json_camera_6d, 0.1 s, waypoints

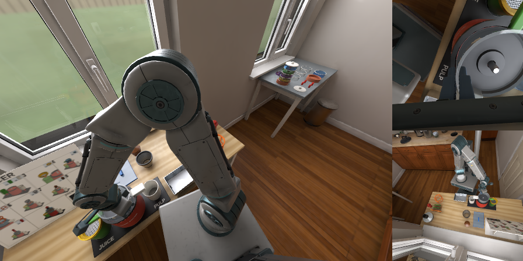R -276 306 515, -1 66 75, -92 -30 26, 4. Base. Camera 774, 0 -66 -75
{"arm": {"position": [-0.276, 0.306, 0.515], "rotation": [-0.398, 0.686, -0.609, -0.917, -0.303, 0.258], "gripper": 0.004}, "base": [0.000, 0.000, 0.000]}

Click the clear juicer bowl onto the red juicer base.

{"arm": {"position": [-0.276, 0.306, 0.516], "rotation": [-0.399, 0.689, -0.605, -0.917, -0.305, 0.258], "gripper": 0.020}, "base": [0.000, 0.000, 0.000]}
